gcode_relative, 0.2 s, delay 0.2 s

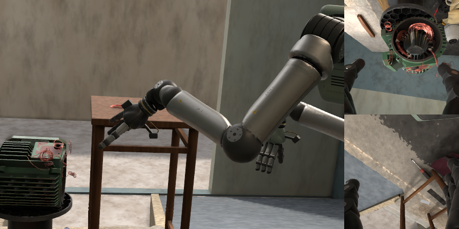R 362 -199 473, 0 0 -100, 0 100 0, 126, tips 0 -75 145, 23 74 147, 0 74 147, -23 74 147. L 655 399 615, 64 35 -69, -53 85 -6, 112, tips 0 66 146, 23 -103 129, 0 -64 147, -23 -103 129. Camera -406 1581 1064, 56 -80 -22, -81 -59 8

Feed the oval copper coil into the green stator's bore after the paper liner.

T2 G91 G1 X10.2 Y-30.9 Z25.8 A-1.1 B1.6 C-0.6 S85.4
T2 M100 (thumb) 0.0 -3.4 0.6
T2 M100 (middle) 0.0 7.4 0.4
